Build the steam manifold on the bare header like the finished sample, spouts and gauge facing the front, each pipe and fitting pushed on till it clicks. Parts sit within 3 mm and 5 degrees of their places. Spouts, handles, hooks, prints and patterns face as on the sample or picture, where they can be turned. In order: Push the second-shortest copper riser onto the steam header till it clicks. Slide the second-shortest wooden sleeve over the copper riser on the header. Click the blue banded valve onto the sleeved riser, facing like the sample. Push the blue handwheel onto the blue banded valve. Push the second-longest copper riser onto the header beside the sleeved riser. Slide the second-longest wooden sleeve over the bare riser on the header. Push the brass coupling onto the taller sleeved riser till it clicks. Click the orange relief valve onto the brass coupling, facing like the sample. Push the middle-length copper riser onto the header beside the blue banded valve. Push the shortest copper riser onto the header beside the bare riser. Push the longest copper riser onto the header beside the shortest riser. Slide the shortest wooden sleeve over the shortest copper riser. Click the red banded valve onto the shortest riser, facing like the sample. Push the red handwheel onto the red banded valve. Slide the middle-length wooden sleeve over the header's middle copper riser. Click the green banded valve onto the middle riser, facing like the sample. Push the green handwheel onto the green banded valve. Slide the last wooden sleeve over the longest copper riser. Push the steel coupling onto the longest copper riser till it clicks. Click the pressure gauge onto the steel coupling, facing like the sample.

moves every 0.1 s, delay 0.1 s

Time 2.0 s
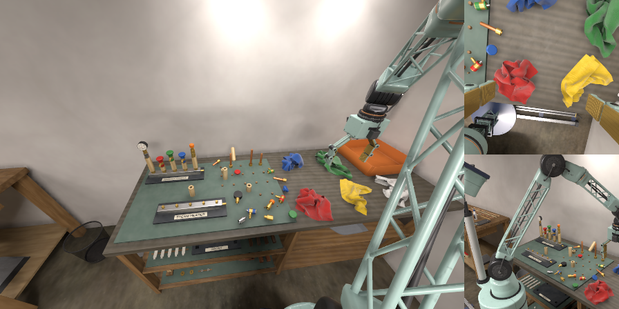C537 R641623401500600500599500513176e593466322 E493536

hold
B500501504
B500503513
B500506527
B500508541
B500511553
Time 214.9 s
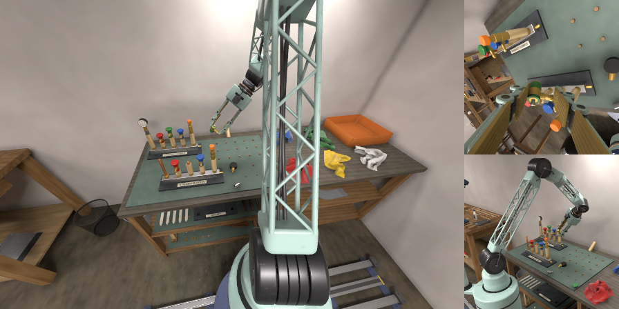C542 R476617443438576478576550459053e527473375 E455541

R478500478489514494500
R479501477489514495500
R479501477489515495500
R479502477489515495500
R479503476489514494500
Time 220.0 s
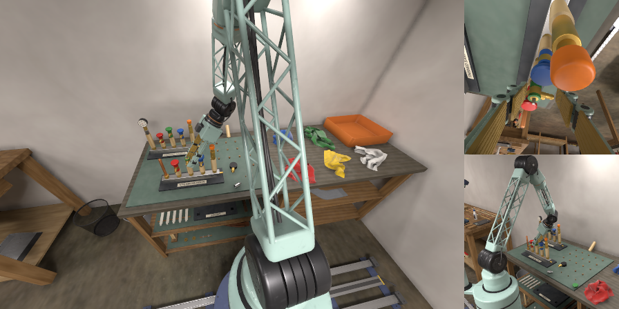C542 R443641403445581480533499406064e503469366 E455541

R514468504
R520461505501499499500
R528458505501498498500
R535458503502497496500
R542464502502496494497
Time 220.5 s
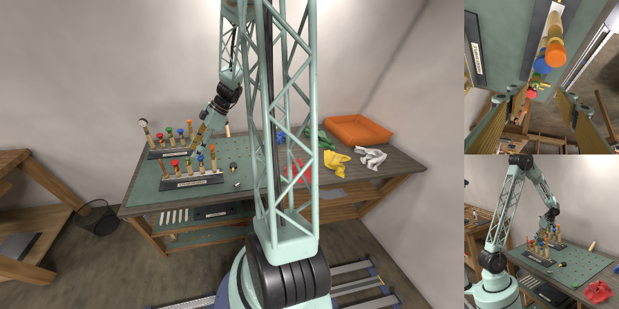C542 R452624405446582481534500406064e511459353 E455541

R546469501503496493497
R550477501503495492495
R554482499504494491500
R556488499504494491500
R557494498503495491500
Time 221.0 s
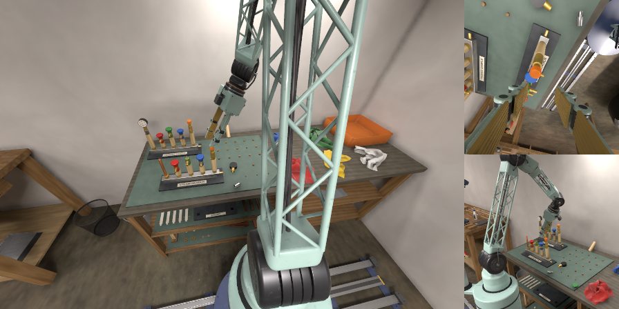C542 R476609405457589484541503409059e521451336 E455541

R557499499503495491500
R557503499504494490500
R557507498504494490500
R557512498504495489500
R556516498504495489500
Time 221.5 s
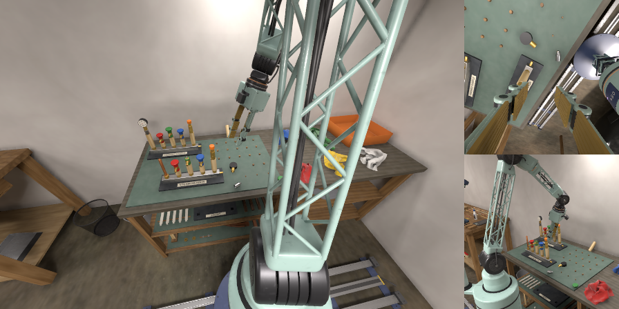C542 R506608404469594488549504413059e528448329 E455541

R554519498504495489500
R554523498504495489500
R552527499504495489500
R550529498504494489500
R547532498505495489500
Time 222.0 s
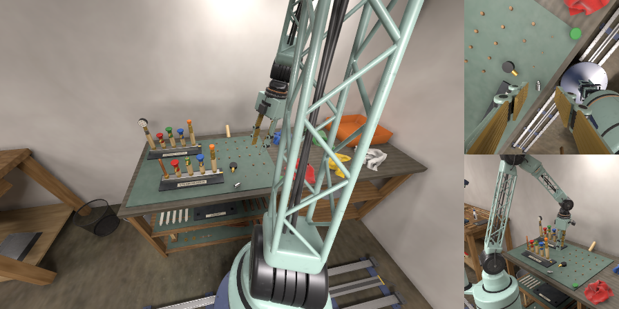C542 R534619403484598493556503417059e535449330 E455541

R545535499505495490500
R543538499504496491500
R540542499503497492500
R537544498502498494500
R533545499501499495500
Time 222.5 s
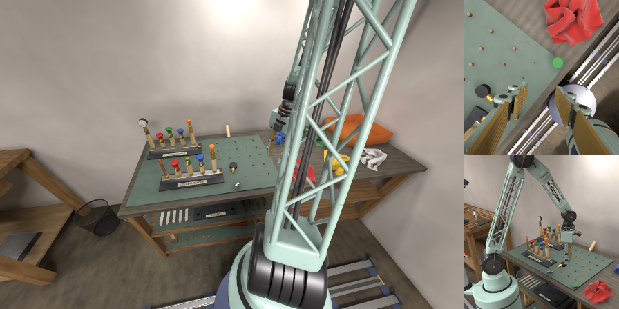C542 R557637402496600499563502422059e544454341 E455541

R529547499
R523545499
R518541499
R512535499
R507529499
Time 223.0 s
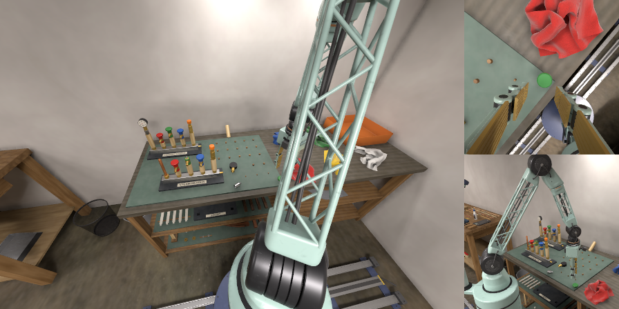C542 R571660402499600499563500423059e557466360 E455541

R504521500
R502514500
R500508499
hold
R500500500
